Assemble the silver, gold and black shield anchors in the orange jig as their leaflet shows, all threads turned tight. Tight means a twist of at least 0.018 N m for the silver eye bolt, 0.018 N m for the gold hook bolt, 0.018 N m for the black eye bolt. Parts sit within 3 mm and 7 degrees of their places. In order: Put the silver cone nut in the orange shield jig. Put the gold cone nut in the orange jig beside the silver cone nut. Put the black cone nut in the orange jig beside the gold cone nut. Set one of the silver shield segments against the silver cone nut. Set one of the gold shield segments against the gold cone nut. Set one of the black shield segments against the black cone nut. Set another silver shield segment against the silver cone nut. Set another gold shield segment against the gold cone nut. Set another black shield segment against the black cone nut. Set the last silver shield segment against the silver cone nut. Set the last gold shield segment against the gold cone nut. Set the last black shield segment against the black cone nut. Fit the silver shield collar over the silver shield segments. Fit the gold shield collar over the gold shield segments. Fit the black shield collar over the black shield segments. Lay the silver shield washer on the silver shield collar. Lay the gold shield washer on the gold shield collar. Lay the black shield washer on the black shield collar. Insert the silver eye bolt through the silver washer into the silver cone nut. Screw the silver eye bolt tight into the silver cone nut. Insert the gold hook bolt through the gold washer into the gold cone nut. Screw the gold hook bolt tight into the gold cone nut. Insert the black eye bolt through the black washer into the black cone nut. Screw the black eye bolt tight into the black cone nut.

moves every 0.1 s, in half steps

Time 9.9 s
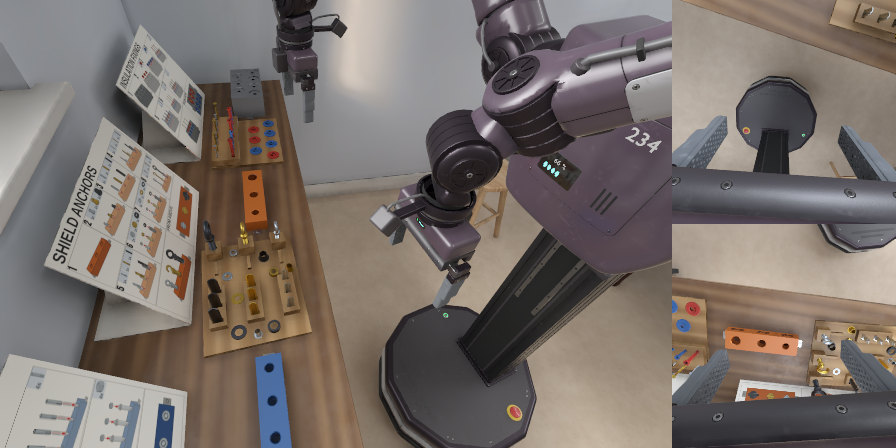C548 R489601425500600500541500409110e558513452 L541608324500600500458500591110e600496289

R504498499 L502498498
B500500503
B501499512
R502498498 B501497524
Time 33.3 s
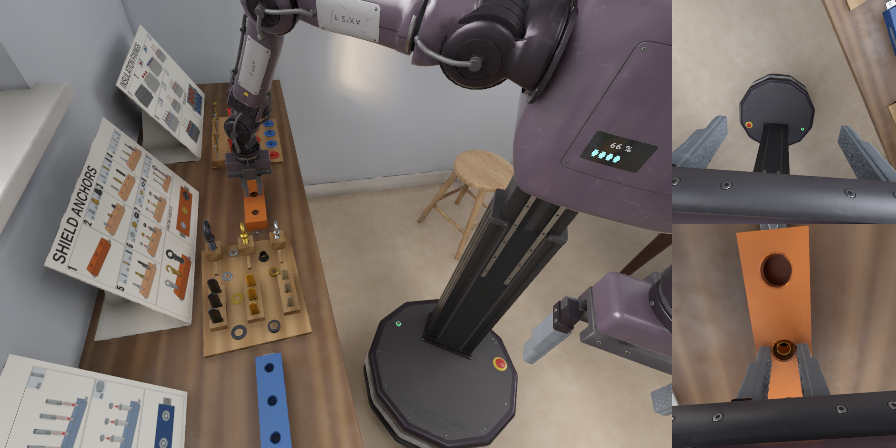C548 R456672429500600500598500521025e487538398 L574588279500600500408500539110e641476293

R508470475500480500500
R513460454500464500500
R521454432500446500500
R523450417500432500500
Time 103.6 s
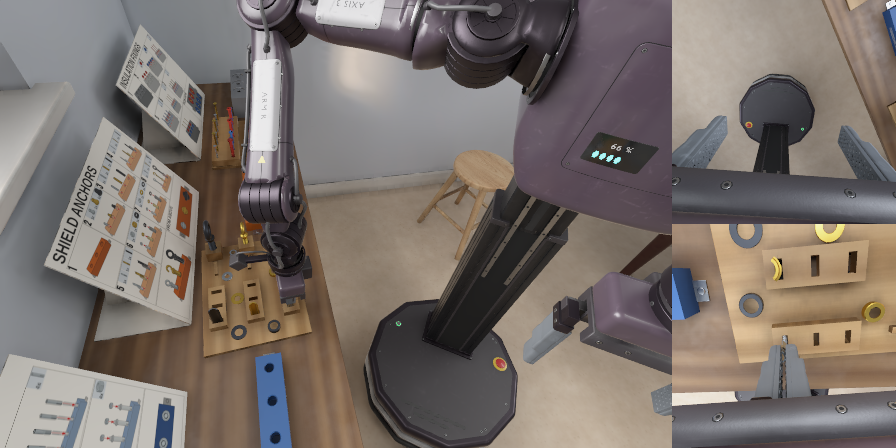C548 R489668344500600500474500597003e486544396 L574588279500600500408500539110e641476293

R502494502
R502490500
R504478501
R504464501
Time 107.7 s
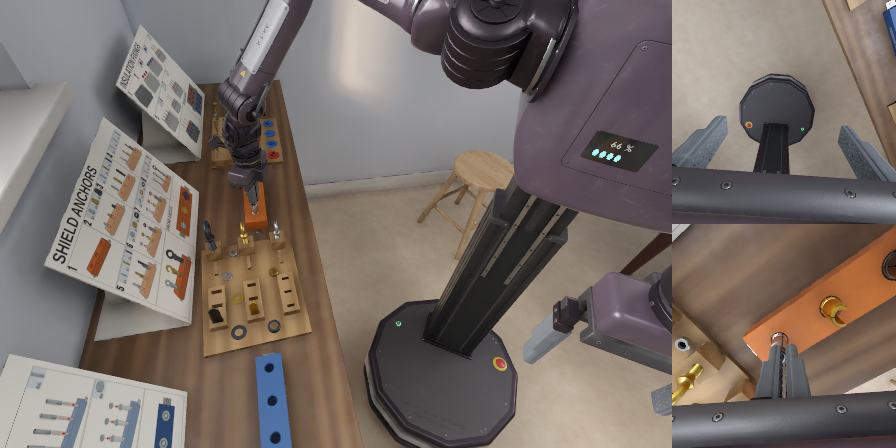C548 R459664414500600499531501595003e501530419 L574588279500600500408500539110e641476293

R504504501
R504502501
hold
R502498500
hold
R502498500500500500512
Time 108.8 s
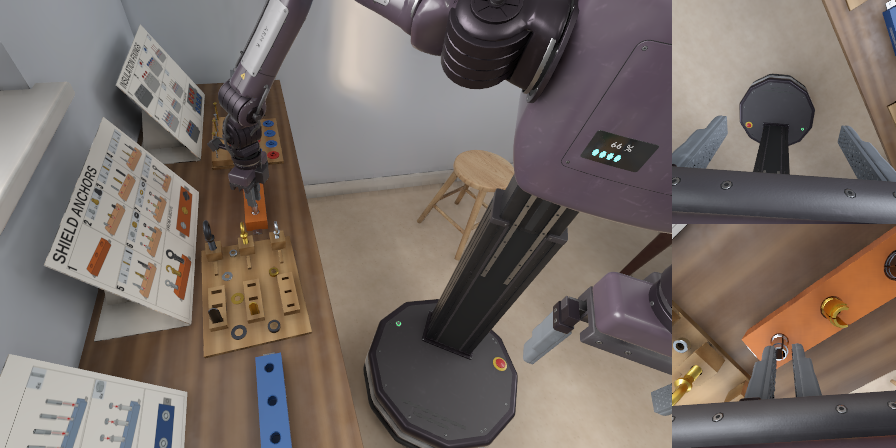C548 R459665414500600500531500595015e500530419 L574588279500600500408500539110e641476293

hold
R502494500
R502488498500498500505
R506476485500496500500e509492507
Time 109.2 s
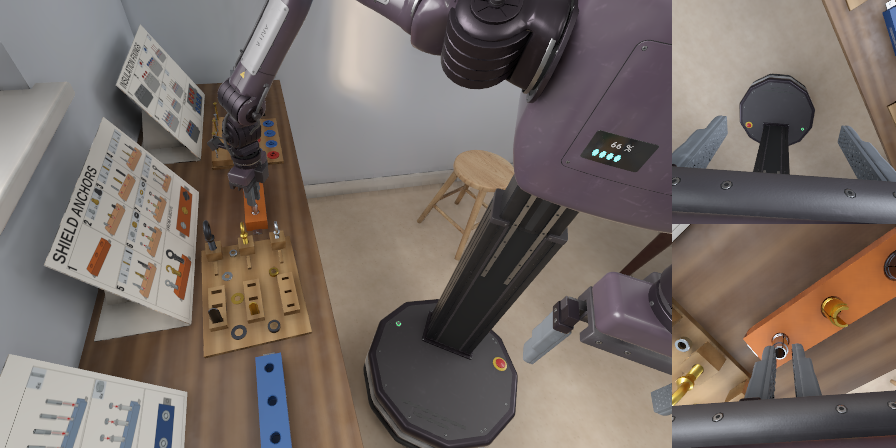C548 R459664414500600500530500595015e501530419 L574588279500600500408500539110e641476293

R509464469500494500500e513486510
R511454445500488500500e513480508
R512452423500482500500e506482501
R514460409500480500500e499490496
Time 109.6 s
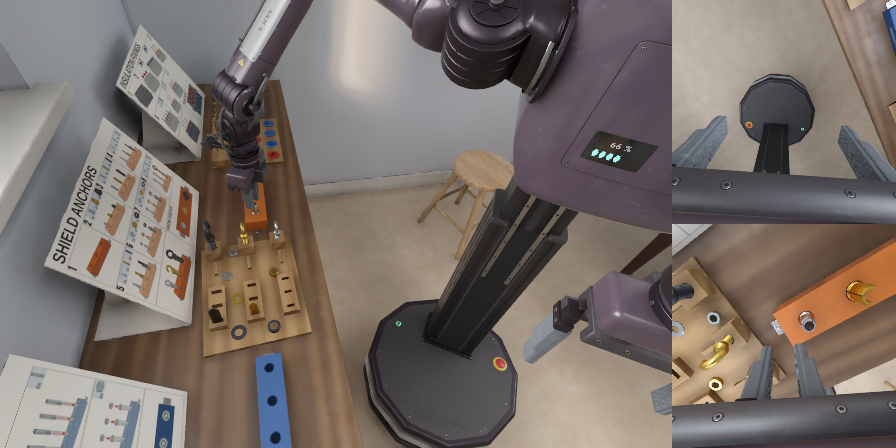C548 R461655402500600499521501598020e504525421 L574588279500600500408500539110e641476293

R515472405500480500500e488502488
R514486399500478500500e477514480
R516498397500476500500e468522471
R517506395500476500500e462528461
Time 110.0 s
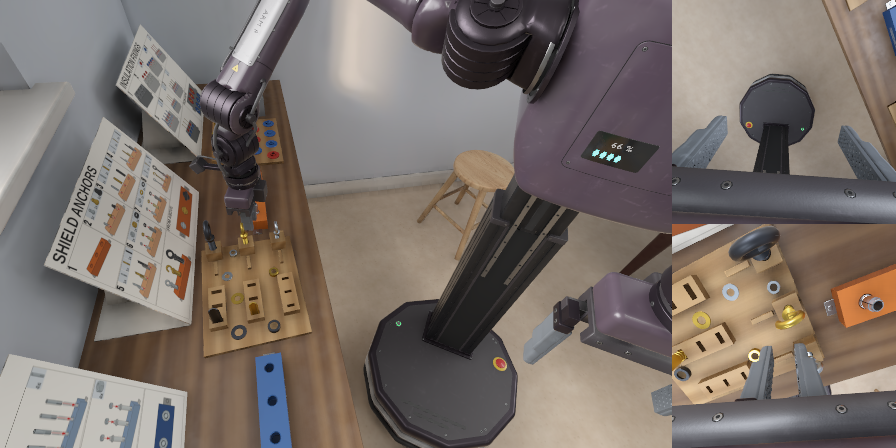C548 R464652380500600500505500600020e500527417 L574588279500600500408500539110e641476293

R518512398500478500500e460536459
R519514396500478500500e459542453
R516516397500478500500
R516518401500478500500
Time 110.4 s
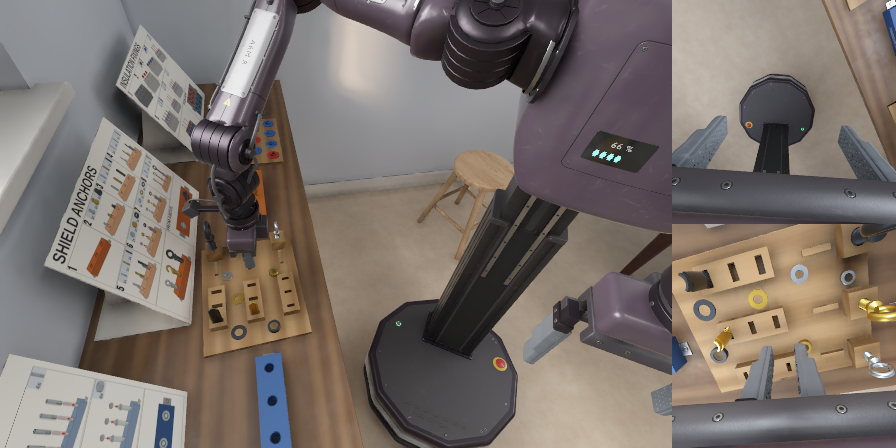C548 R468655357500600500487500599020e492535407 L574588279500600500408500539110e641476293

R515520407500480500500
R512522427500484500500
R510520451498488500500
R506514477
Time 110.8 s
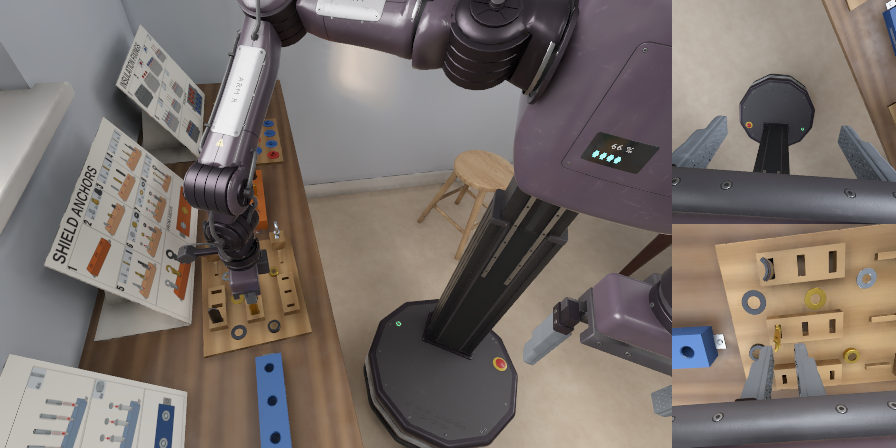C548 R470659341500600500476500597020e486543396 L574588278500600500408500539110e641476293

R503506492
hold
hold
hold
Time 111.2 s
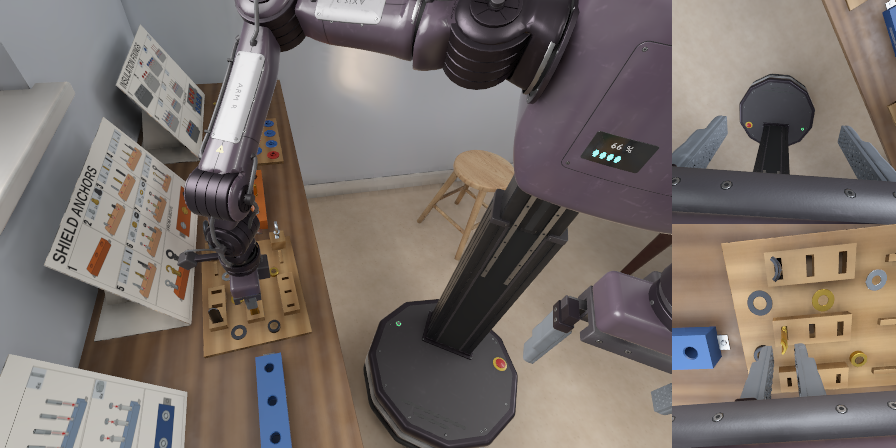C548 R470661339500600499475501597020e486544395 L574588279500600500408500539110e641475293

R504504501
R504510501
R502516502500498500500
R502516502
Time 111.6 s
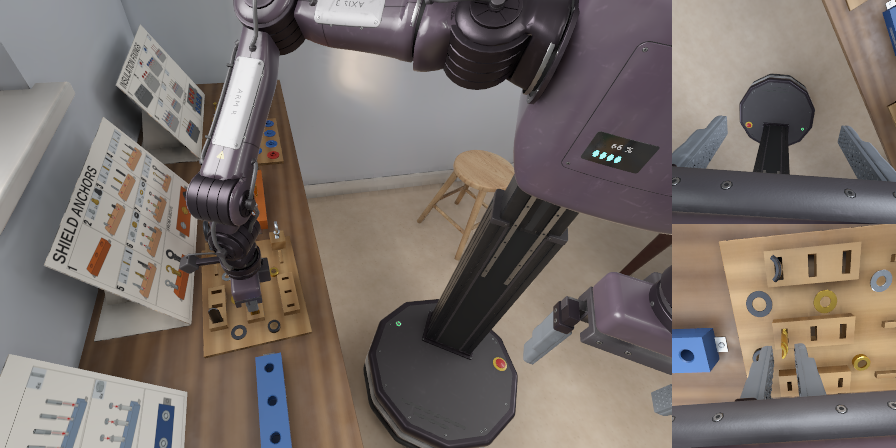C548 R470664339501600500474501596020e485544394 L574588279500600500408500539110e641476293

R504512501
R502506500
hold
hold
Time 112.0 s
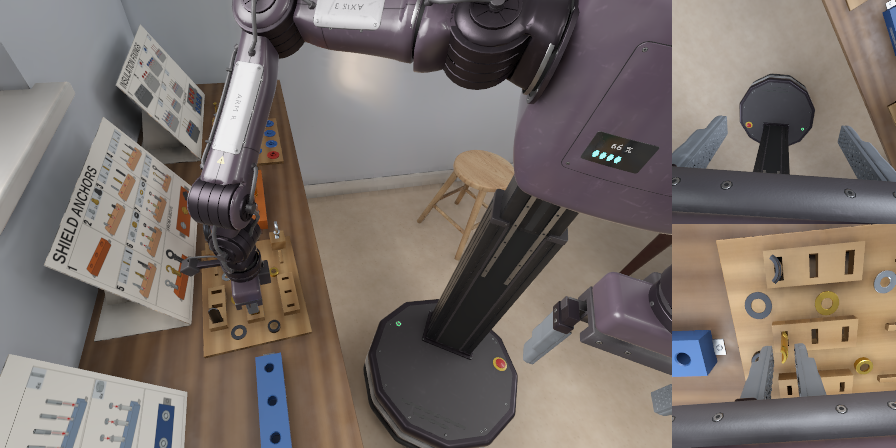C548 R470665339501600500474501596020e485545393 L574588279500600500408500539110e641476293

R504498501500500502480
hold
hold
hold
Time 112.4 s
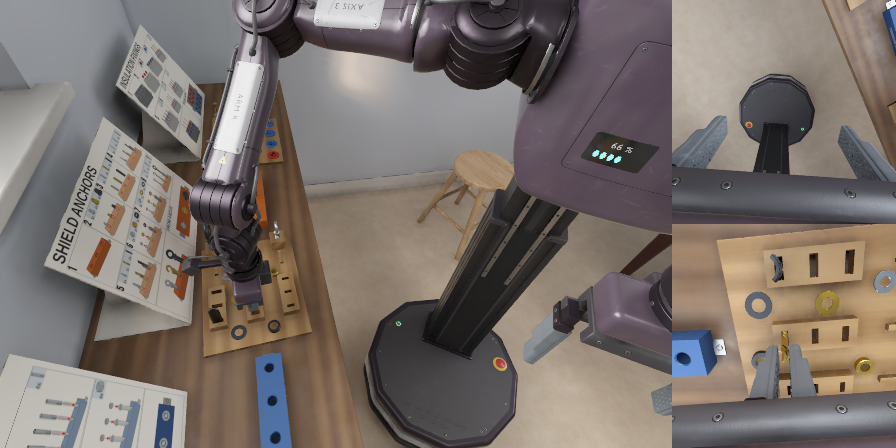C548 R470665339500600499474500596010e485545393 L574588279500600500408500539110e641476293

hold
hold
R502496502
R502494502
R502488500
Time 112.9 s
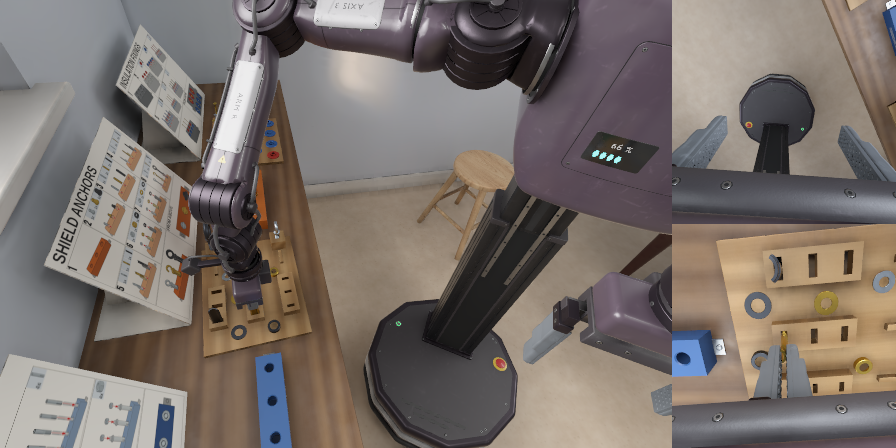C548 R470665339500600499474500597005e485545393 L574588279500600500408500539110e641476293

R504476501
R504462501
R502446502
R501434506500502500500
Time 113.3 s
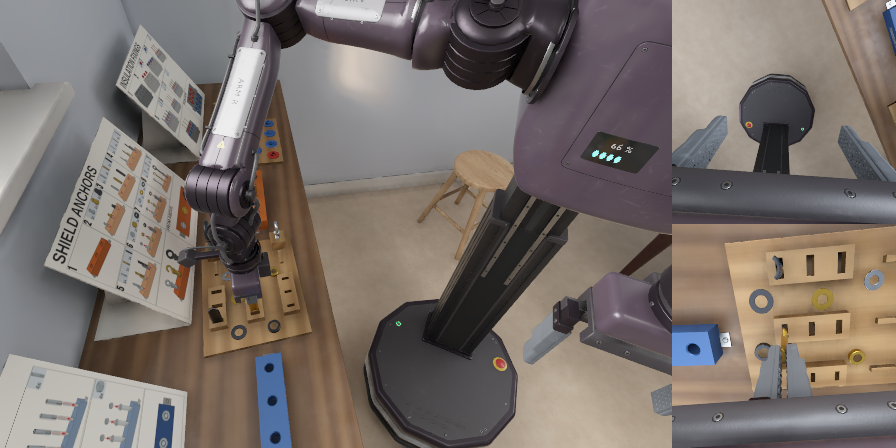C548 R470657339500600499474501596005e486542397 L574588279500600500408500539110e641476293

R500434524500504498500
R497440544500508498500
R491454567500512500500
R490468588500514500500e538470557
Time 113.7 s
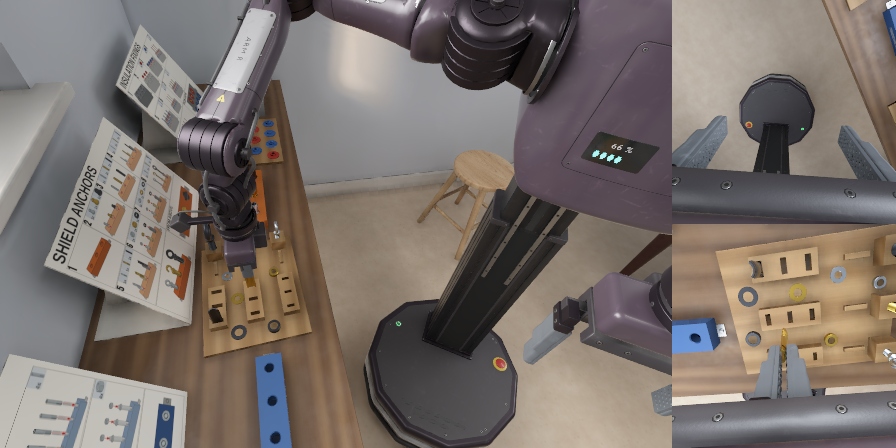C548 R469645348500600499480501598005e492535407 L574588279500600500408500539110e641476293

R488474599500516500500e543470558
R488476601500518500500e546468554
R488476603502518500500e545468546
R488478601502518500500e546472542
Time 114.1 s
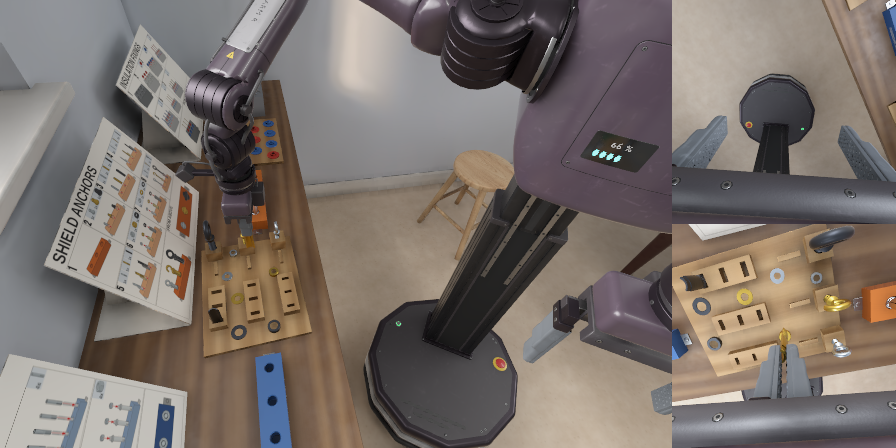C548 R465640371500600500493500600005e502527420 L574588279500600500408500539110e641476293

R488482603500518500500
R487486605500520500500
R487490605500518500500
R489492606500518500500
